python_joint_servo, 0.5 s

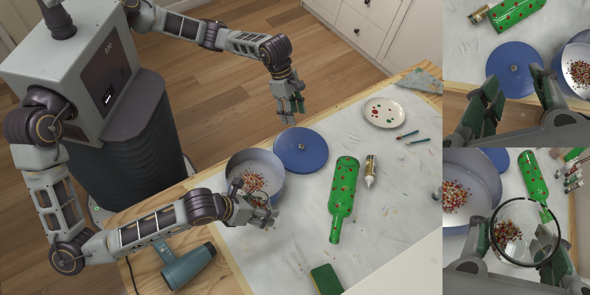R joints 18 38 -14 114 -131 68 -32, 640 -218 129, 63 41 -66, 74 -58 35, 63. L joints 51 29 -39 99 -131 94 23, 666 120 173, 39 -22 -89, -36 -93 8, 53. Torso joints 258. Camera 658 -592 1018, -18 52 -83, 96 27 -4
right.servo_j([0.307, 0.658, -0.238, 1.997, -2.281, 1.185, -0.556])
right.gripper.move(0.063)
left.servo_j([0.888, 0.501, -0.680, 1.727, -2.280, 1.635, 0.402])
left.gripper.move(0.053)
torso.move(0.258)

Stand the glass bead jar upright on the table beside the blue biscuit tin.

right.servo_j([0.208, 0.615, -0.117, 1.992, -2.297, 1.231, -0.277])
right.gripper.move(0.055)
left.servo_j([0.958, 0.393, -0.797, 1.491, -2.368, 1.627, 0.395])
left.gripper.move(0.050)
